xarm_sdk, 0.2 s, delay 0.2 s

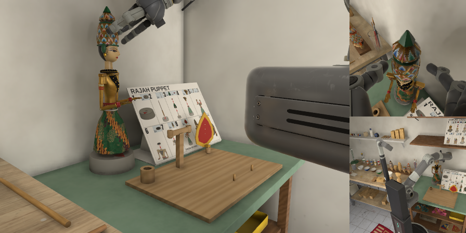R 798 64 456, 36 77 -53, 90 -43 0, 79, tips 0 -52 176, 30 124 157, 0 50 178, -30 118 163. Base. Camera -54 386 347, 83 -53 -19, -54 -84 0
arm.set_servo_cartesian([798.0, 63.9, 455.6, 179.9, -58.0, 64.6])
arm.set_gripper_position(441)
arm.move_thumb(0.0, -52.4, 175.7)
arm.move_index(30.3, 123.8, 157.3)
arm.move_middle(0.0, 49.9, 178.0)
arm.move_ring(-30.3, 118.4, 162.5)
base.move(0.0, 0.0, 0.0)

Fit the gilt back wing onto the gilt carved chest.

arm.set_servo_cartesian([791.5, 50.6, 465.1, 180.1, -58.0, 64.6])
arm.set_gripper_position(447)
arm.move_thumb(0.0, -53.4, 175.7)
arm.move_index(30.3, 124.9, 157.2)
arm.move_middle(0.0, 50.1, 178.0)
arm.move_ring(-30.3, 124.3, 157.4)
